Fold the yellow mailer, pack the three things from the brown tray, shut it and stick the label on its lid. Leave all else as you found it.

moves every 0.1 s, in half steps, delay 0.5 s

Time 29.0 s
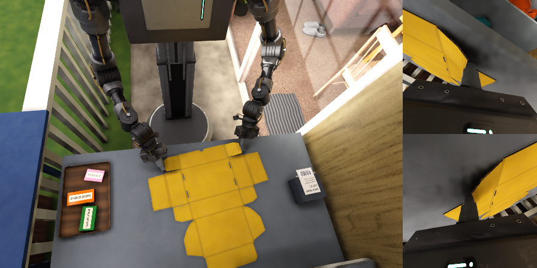C566 R476751315539578451592469524000e412698405 L570751340490578438592531525000e601686444

R546476513 L453476489
R548486513 L452486487
R550498513 L450498485
R550508513e517500492 L448508486e464518482
R548518513e517500490 L453520489
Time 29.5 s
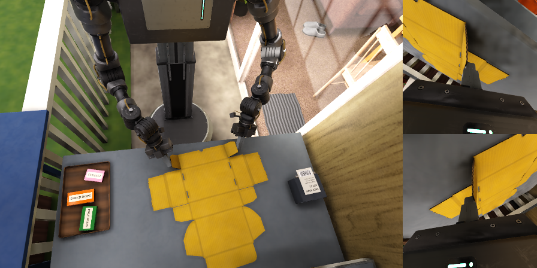C566 R485741317541577452591466524000e417699406 L561741337488577437591534524000e599687442

R542528512 L457528489
R537536510 L463538492
R529542509 L471540493
R519544506 L481542496
R510542503 L490540497
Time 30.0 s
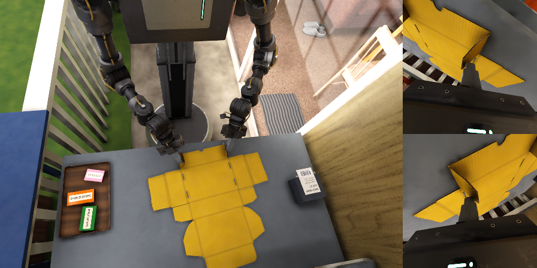C566 R497741320541577452591467525000e422699405 L549741334488577437591534524000e590692437

R504528502 L496530498
R502508500 L498510500
R498474500 L500474500
R496442498 L504442502
R485428496500500502500 L516428502
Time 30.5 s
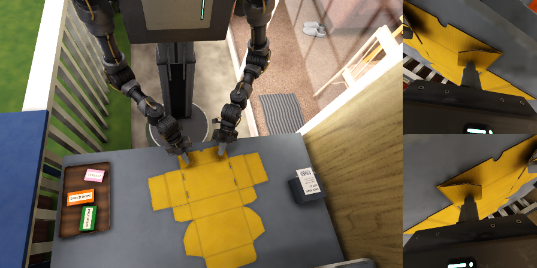C566 R504751322542577452591466525000e427699404 L542751332488577437591534524000e583695435

R475436495 L525436507502500496500
R471446493498500504500 L529446507e532488500
R473452491498500504500 L527452507502500496500e530488499
R481468494 L521468504
R492484497 L508484501
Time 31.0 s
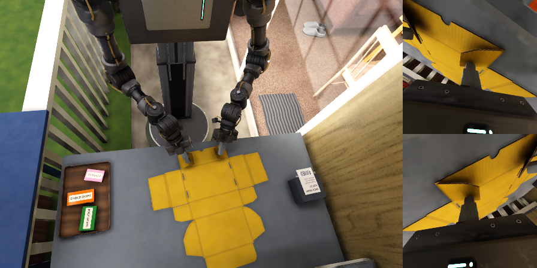C566 R503743322541577452591467525000e426699404 L543743333488577437591534524000e585694436

L502494500
hold
hold
hold
hold
